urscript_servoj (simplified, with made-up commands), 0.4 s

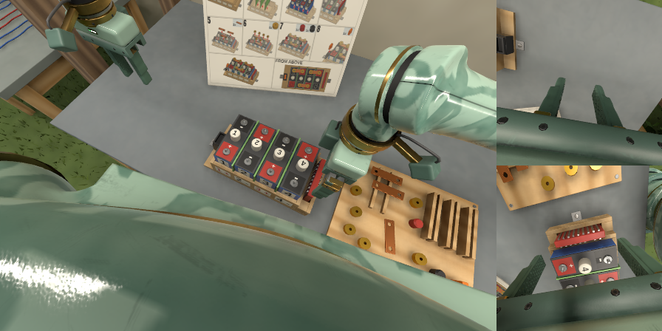R joints 78 29 -77 133 128 -131 67, 309 -86 135, 0 0 -100, -99 15 0, 110. L joints 91 80 -80 124 129 -115 74, 373 368 174, 0 0 -100, 13 99 0, 42. Torso joints 344. Base. Head 19 68. Camera 118 19 497, 36 12 -92, 32 -95 0
right: servoj([1.3591, 0.5036, -1.3443, 2.3274, 2.2269, -2.2793, 1.1743])
right: rq_move(0)
left: servoj([1.5860, 1.3978, -1.4025, 2.1570, 2.2593, -2.0095, 1.2911])
left: rq_move(157)
set_torso([0.344])
set_base([0.000, 0.000, 0.0000])
set_head([0.3290, 1.1787])

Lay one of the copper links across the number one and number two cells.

right: servoj([1.3877, 0.5029, -1.3427, 2.3293, 2.2551, -2.2727, 1.1789])
set_base([0.000, 0.000, 0.0002])
